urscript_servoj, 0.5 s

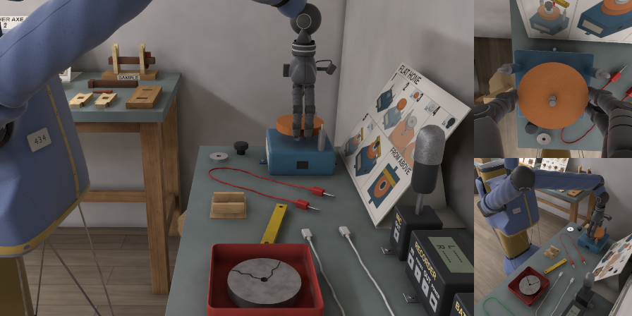R joints 129 -4 -115 82 -69 42 -103, 752 212 120, 0 0 -100, 14 -99 0, 115, tips 0 -71 177, 15 66 178, -15 65 178. Torso joints 466. Base. Camera 773 -1031 538, -14 91 -39, 99 15 0
servoj([2.2451, -0.0650, -2.0062, 1.4229, -1.1977, 0.7330, -1.8000])
rq_move(63)
set_thumb([0.000, -0.071, 0.177])
set_index([0.015, 0.066, 0.178])
set_middle([-0.015, 0.065, 0.178])
set_torso([0.466])
set_base([0.000, 0.000, 0.0000])

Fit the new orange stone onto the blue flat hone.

servoj([2.2416, -0.0648, -2.0054, 1.4249, -1.1946, 0.7271, -1.7965])
rq_move(87)
set_thumb([0.000, -0.042, 0.177])
set_index([0.015, 0.043, 0.178])
set_middle([-0.015, 0.041, 0.178])
set_base([0.000, 0.000, -0.0001])
